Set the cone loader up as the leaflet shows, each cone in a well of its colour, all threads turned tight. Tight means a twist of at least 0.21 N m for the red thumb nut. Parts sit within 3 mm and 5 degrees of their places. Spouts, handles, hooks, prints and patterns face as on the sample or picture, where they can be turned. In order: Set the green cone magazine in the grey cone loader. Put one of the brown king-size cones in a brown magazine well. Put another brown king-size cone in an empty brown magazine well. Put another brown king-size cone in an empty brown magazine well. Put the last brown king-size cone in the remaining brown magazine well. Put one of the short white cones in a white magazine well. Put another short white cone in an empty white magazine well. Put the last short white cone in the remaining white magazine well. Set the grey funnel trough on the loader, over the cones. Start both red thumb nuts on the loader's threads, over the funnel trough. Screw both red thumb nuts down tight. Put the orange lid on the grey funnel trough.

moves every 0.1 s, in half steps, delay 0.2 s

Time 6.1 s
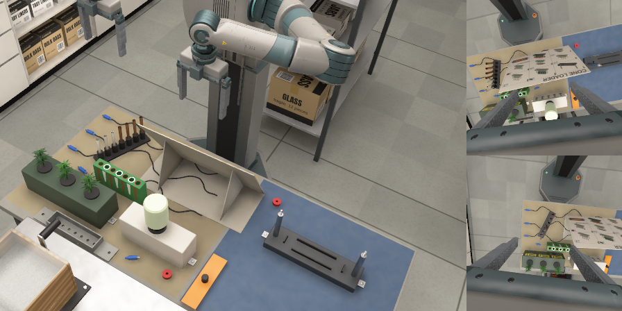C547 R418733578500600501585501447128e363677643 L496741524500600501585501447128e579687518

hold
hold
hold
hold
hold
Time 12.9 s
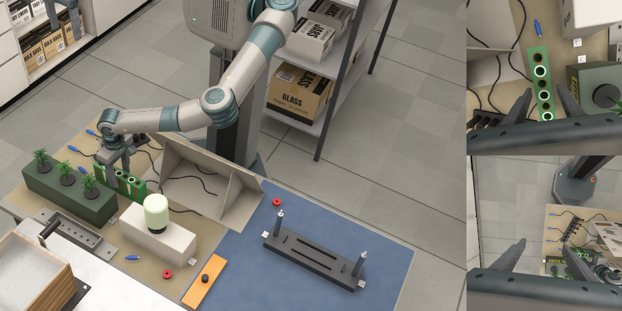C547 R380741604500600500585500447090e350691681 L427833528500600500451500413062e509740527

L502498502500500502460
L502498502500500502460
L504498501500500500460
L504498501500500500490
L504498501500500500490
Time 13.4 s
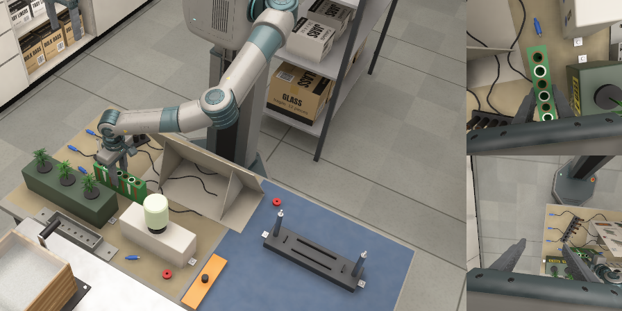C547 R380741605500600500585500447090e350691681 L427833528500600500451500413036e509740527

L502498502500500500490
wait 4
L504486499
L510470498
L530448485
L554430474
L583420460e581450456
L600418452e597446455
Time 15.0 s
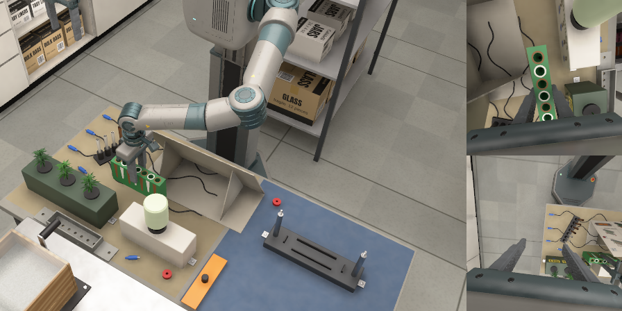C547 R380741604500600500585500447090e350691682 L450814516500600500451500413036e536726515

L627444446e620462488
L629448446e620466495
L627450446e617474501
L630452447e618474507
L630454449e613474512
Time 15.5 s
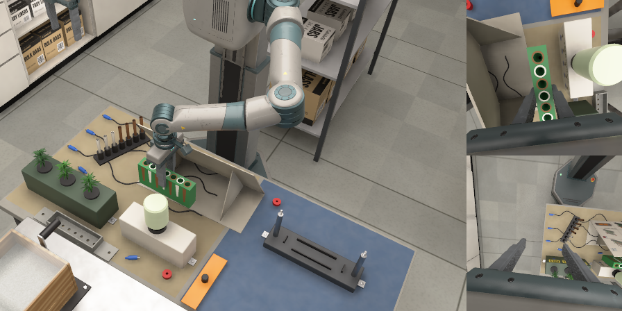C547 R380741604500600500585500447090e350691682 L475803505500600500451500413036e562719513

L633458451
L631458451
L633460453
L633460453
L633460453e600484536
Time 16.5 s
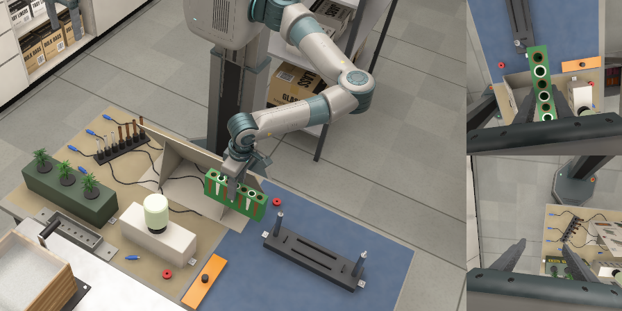C547 R381740604500600500585500447090e350691682 L529788484500600500451500413036e606712525

L636476456
L636480456
L636486458
L637496460
L635512463
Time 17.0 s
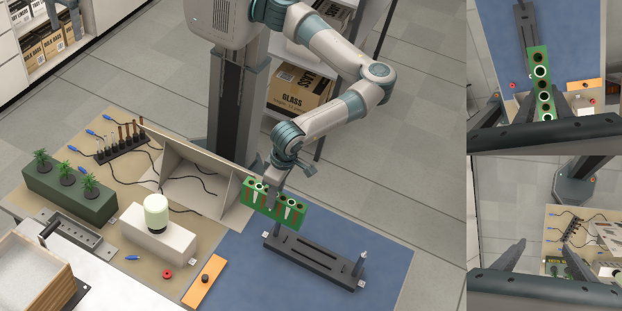C547 R381740604500600500585500447090e350691681 L556783474500600500451500413036e620712533

L630530466
L611554474
L589580485
L563604497e507520505
L544620503e498522498
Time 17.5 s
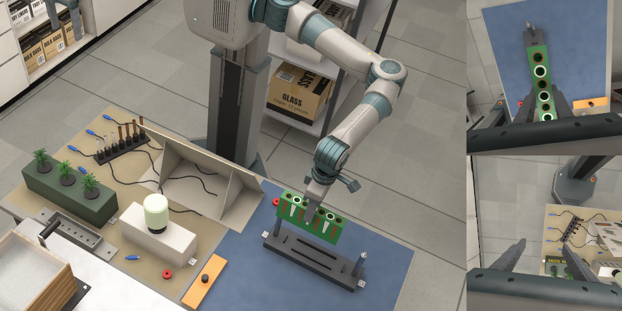C547 R381740604500600500585500447090e350691681 L583790466499600501451500413036e627715539

L528622506e490524492
L520616506
L511590504
L504562501
L500532500
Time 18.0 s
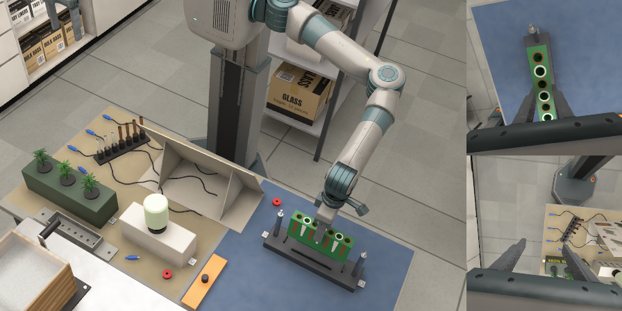C547 R381740604500600500585500447090e350691681 L591814466500600500451500413036e626720539

hold
hold
hold
hold
hold
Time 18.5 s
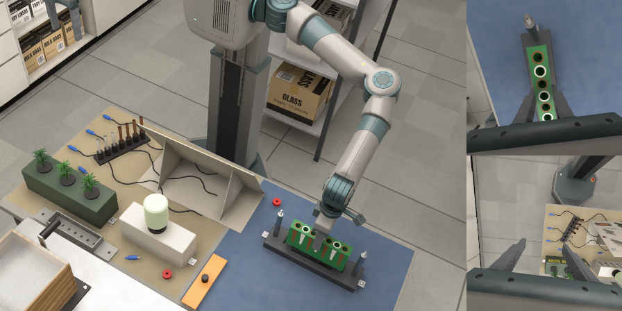C547 R381740604500600500585500447090e350691681 L591821466500600500451500413036e625722538

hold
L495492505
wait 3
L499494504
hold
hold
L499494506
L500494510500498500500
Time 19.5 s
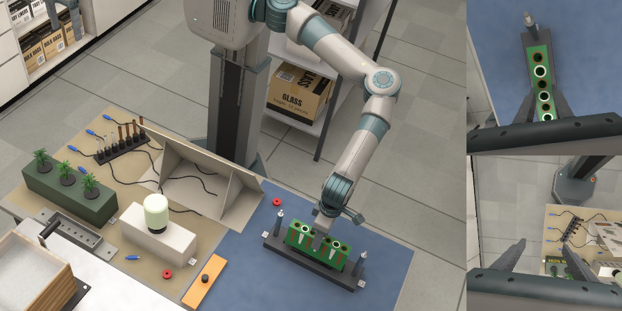C547 R381740604500600500585500447090e350691681 L590821466500600500451500413036e625722538

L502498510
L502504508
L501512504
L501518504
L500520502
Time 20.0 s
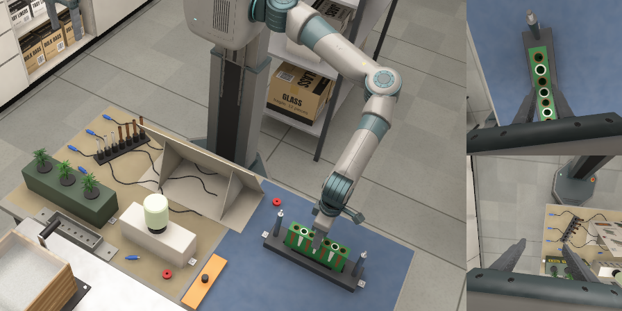C547 R381740604500600500585500447090e350691681 L590822467500600500452500412036e626722538

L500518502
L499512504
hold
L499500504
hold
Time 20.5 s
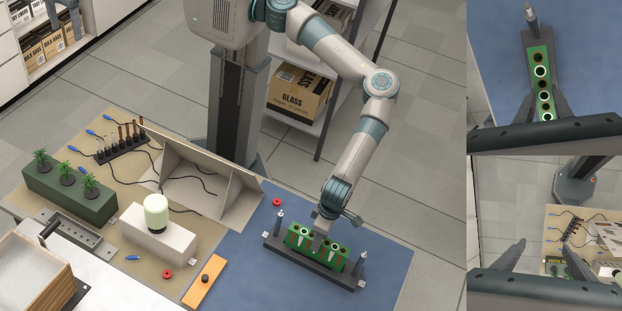C547 R381740604500600500585500447090e350691681 L591825467500600500452500412036e625723538

hold
L498500502500500500514
hold
hold
L500496502
L500488502
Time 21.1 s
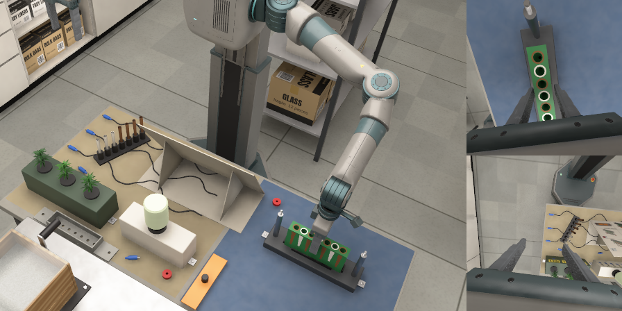C547 R381740604500600500585500447090e350691681 L590826467500600500452500412050e625723537

L500476502
L499454504
L498430509500498500500
L489412525500492500500
L474406551500484500500
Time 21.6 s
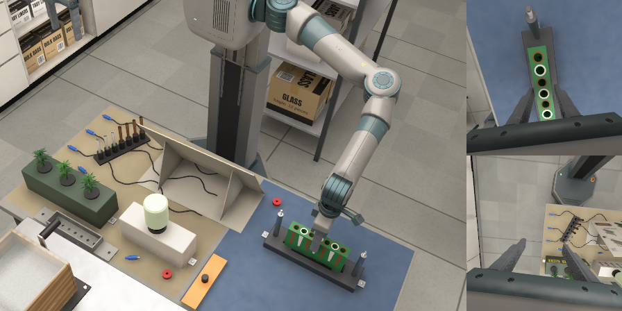C547 R381740604500600500585500447090e350691681 L590820467500600500452500412050e626722539

L456414579500480500500
L444426600500476500500
L435440614500476500471
L430452621502476500500
L427462624502478500500
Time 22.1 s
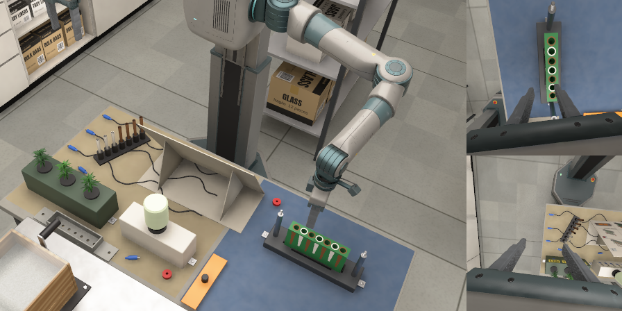C547 R381740604500600500585500447090e350691681 L582804482500600499464499407039e635718547

L420470624502478500500
L414476621502478502500
L406480616502476502500e486494483
L399486612502476502500e472494465
L392490605502478502500e455496450
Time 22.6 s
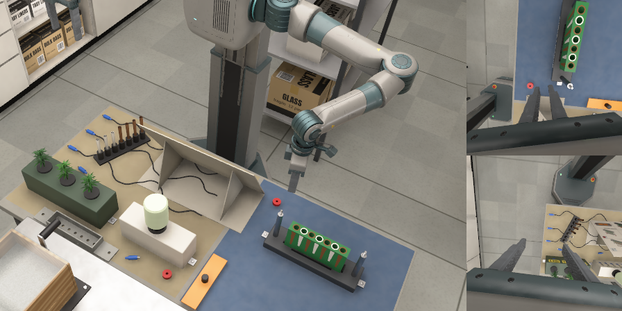C547 R381740604500600500585500447090e350691681 L565797506500600499480499402021e638717550

L387494600502478502500e439498437
L383496593502478502500
L380500589502478500500
L377502586502478500500
L374504582502478502500
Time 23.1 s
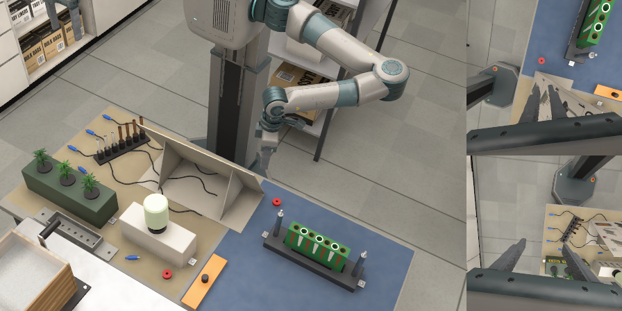C547 R381740604500600500585500447090e350691681 L542796525500600499496499400021e625716538

L373506576500478502500
L373508574500478502500e350510422
L373510574500478502500
L373510574502476502500
L373512576502476502500
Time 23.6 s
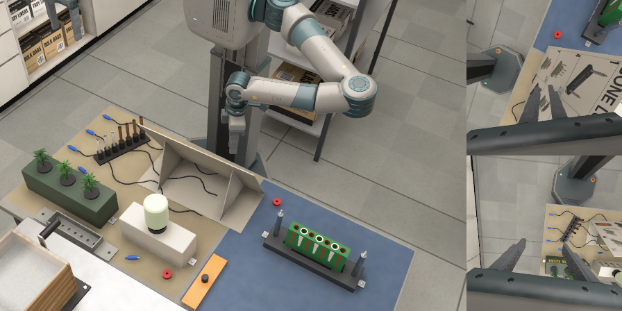C547 R381740604500600500585500447090e350691681 L516798541500600500511499401021e597718521

L373514576500478502500
L376516578500478500500e323528475
L376516580500478502500e327524486
L378516579500478502500
L378518581500478502500
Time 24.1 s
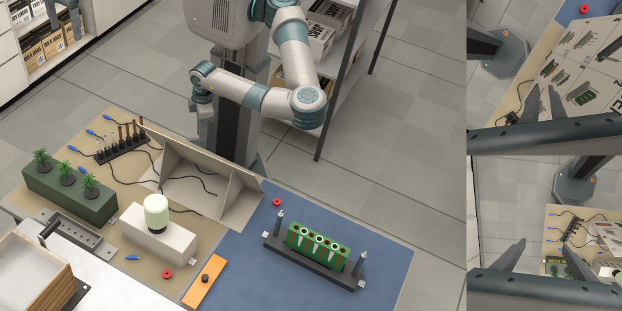C547 R380740604500600500585500447090e350691681 L490801556501600500527500404021e562723513

L380518581500478502500
L380520581500480502500
L382522581500480502500
L383526583500480502500
L383528583500480502500e363534556
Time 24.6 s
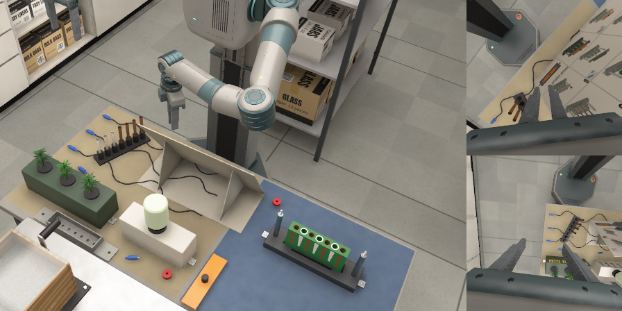C547 R380741605500600500585500447090e350691681 L465805572501600500541500409021e528730517

L388532579500482502500e372534562
L397536573500484502500e387532563
L415536561500488502500
L438532546500492502500
L463522526
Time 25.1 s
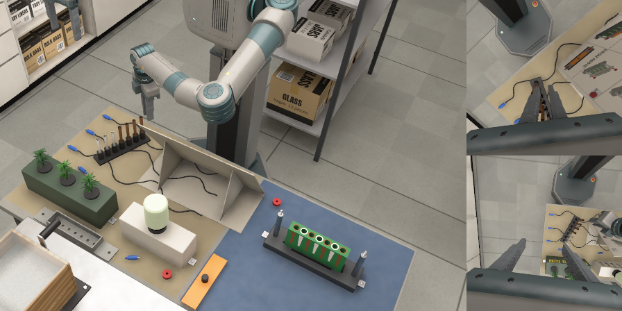C547 R380741605500600500585500447090e350691681 L442812588501600500552500415021e503737529

hold
hold
hold
L502498502
hold
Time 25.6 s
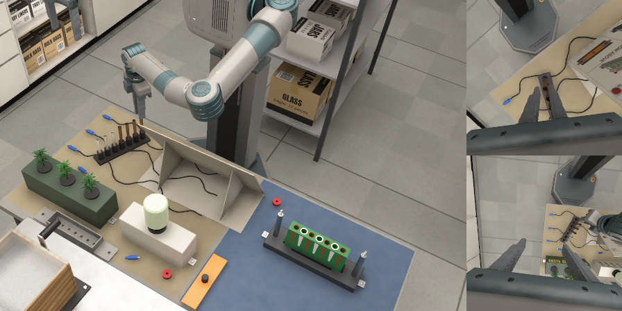C547 R380740604500600500585500447090e350691681 L437815591500600501554500416021e498739533

hold
hold
L504498499
L506500499
L506500499
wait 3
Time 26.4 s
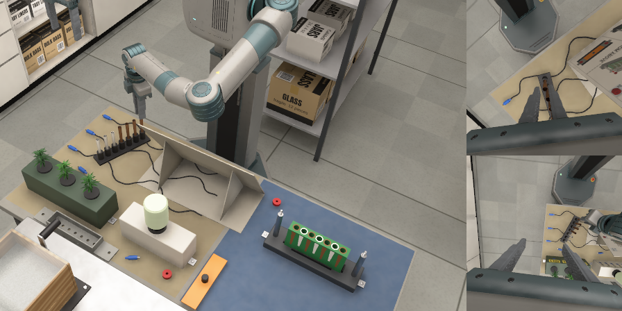C547 R380741605500600500585500447090e350691681 L438816591500600501554500416021e499739532

L504510499498498500500
L505522497
L505532497
L503532497
L504524499
hold
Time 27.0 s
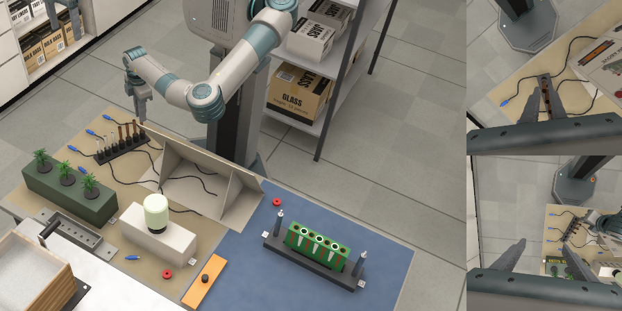C547 R380741605500600500585500447090e350691681 L438820590500600500555500416021e499742533

L502504502
L502500502500500500497
hold
L502498502500500500497
hold
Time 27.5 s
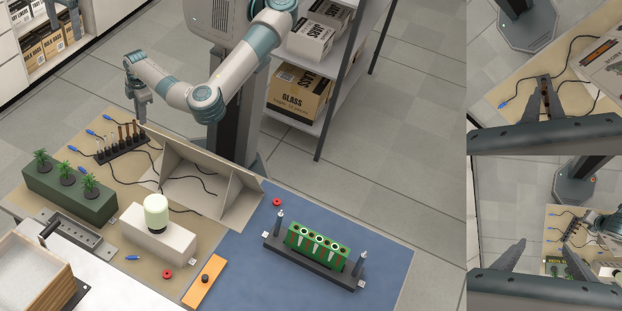C547 R380741605500600500585500447090e350691681 L438822590500600500555500416018e499743533

L502498502500500500497
hold
L502498500500500502497
hold
hold
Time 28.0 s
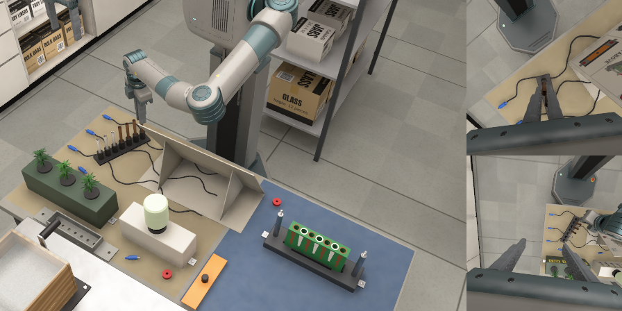C547 R380741605500600500585500447090e350691681 L438822590500600500555500416012e499743533

L502498502500500500500
hold
hold
hold
L504484499
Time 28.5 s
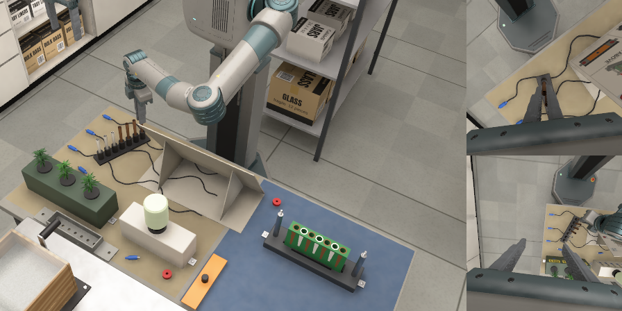C547 R380741605500600500585500447090e350691681 L438822590500600500555500416012e499743533

L504468499
L504440499
L510418498500504500500
L530402485500508500500
L551398471500512500500e539426461
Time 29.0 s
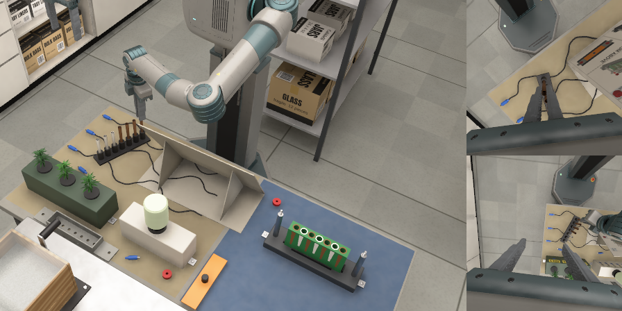C547 R380741604500600500585500447090e350691681 L438814590500600500554500416012e499739532

L578406453500514500500e569428448
L596416441500516500500e592436443
L607430434500518500500
L612440431500518498500
L615448428500518498500
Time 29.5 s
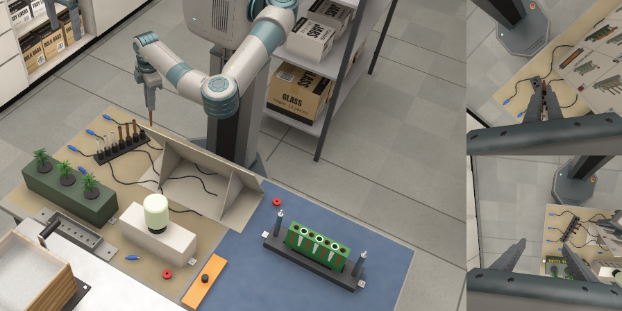C547 R380740604500600500585500447090e350691681 L453796581499600500546500411012e514725522

L619454427500518498500
L621460425500518498500
L623464424500518498500
L623468424500518498500
L623470426500518500500
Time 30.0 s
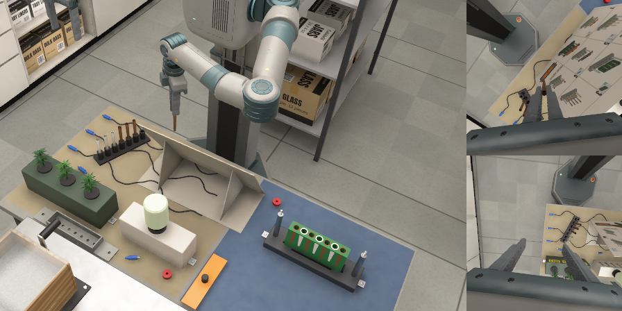C547 R380741605500600500585500447090e350691682 L476787565499600500534500406012e543718513

L623474426500518500500
L623476426500518498500
L623480426500516498500e668484527
L623482426500516498500e667486542
L625484426500516498500e664490551
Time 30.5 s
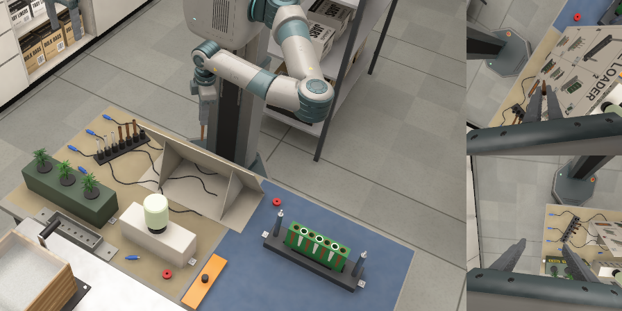C547 R381740604500600500585500447090e350691682 L501781550499600500521500402012e579715515

Re501498496 L625484426500518500500e657494562
L625486424500518500500e648498570
L625488426500518498500e639502574
L623490424498518498500e623498578
L623490424498518498500
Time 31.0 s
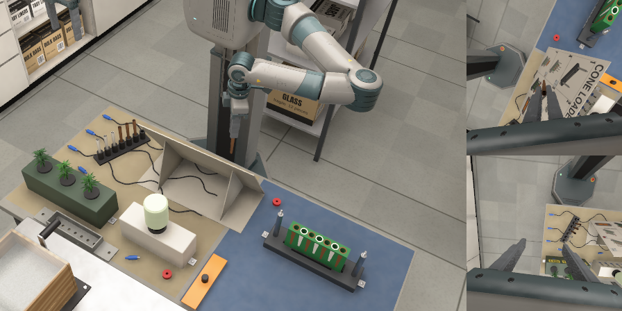C547 R381740604500600500585500447090e350691682 L526779534499600501509501400012e612714528

L620492423498518498500
L620494421500518498500
L619498417500518500500
L617500416498518500500
L614500412498518500500
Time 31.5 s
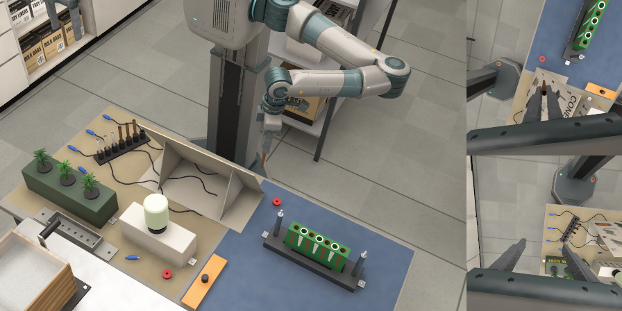C547 R381740604500600500585500447090e350691682 L551777518499600501497501400012e632714544

L612502410498518498500
L609506407498518498500
L606510405498518498500
L601514400498518498500
L599516397498518498500
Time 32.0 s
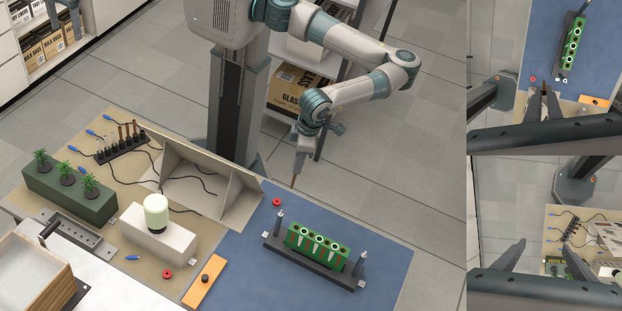C547 R381740604500600500585500447090e350691681 L574779499499600501484501401012e640715552

L591520392498518498500
L589524391498518498500
L587528389498518498500
Re500500498 L583530392498518498500e460502455
L578532397498516498500
